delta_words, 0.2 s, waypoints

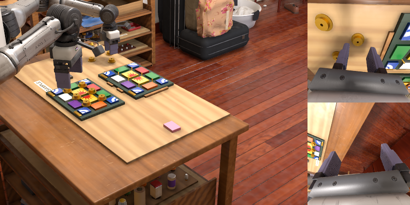R -247 633 1282, 0 100 0, -19 0 -98, 94. L -206 918 2132, 0 100 0, 49 0 -87, 42. Base. Camera 991, 0 49 87, 100 1 0

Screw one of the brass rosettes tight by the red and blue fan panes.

R right 1 L left 1 down 5 away 3 ccw 3 B500500500
